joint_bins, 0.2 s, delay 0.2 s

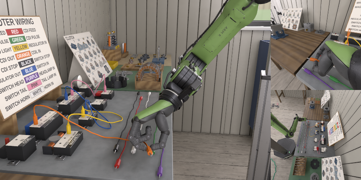R joints -10 37 111 -58 92, 494 -376 44, 51 20 -84, 49 -87 10, 1, tips 17 34 106, 19 56 108, 6 45 64, -10 42 57. Torso joints 728. Base. Camera 999 -177 358, -87 -40 -28, -42 91 0

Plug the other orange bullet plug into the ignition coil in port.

127 140 136 106 121 0 128 128 128 128 128 128 128 128 128 128 128 128 128 128 128 128
